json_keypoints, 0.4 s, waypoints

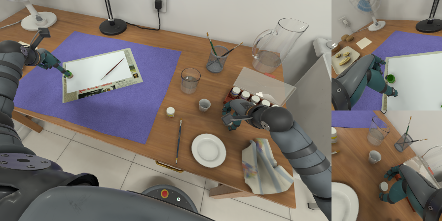R 452 -117 776, -1 0 -100, 94 35 -1, 49, tips 15 15 124, 24 79 125, 6 79 125, -10 40 65, -22 40 59. L 456 625 817, 30 -17 -94, -50 -87 0, 63, tips 15 6 125, 15 -100 126, 7 -43 74, -10 -40 66, -22 -39 60. Camera 119 24 1281, 50 17 -85, 32 -95 0
{"right": {"points": [452.3, -117.0, 896.1, 419.2, -128.9, 776.3, 484.0, -105.1, 775.9], "thumb": [15.0, 14.9, 124.4], "index": [24.0, 79.1, 125.4], "middle": [6.2, 78.7, 125.1], "ring": [-9.9, 40.1, 65.4], "little": [-21.6, 39.5, 59.2]}, "left": {"points": [420.5, 645.8, 930.1, 435.4, 589.4, 817.4, 476.7, 661.0, 817.4], "thumb": [15.3, 6.0, 124.5], "index": [14.6, -99.8, 125.6], "middle": [6.5, -43.4, 74.0], "ring": [-10.3, -40.2, 65.5], "little": [-21.7, -38.6, 59.9]}}

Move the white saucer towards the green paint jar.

{"right": {"points": [428.4, -108.6, 935.3, 386.3, -128.2, 815.5, 469.5, -89.1, 815.1], "thumb": [15.0, 1.5, 124.4], "index": [24.0, 92.0, 125.4], "middle": [6.2, 92.3, 125.1], "little": [-21.4, 39.5, 59.0]}, "left": {"points": [420.2, 646.0, 929.9, 435.3, 589.5, 817.5, 475.8, 660.3, 816.9], "thumb": [14.4, 6.0, 124.5], "index": [14.7, -99.7, 125.6], "middle": [6.5, -43.4, 74.1], "ring": [-10.4, -41.0, 64.7], "little": [-21.4, -38.6, 59.9]}}
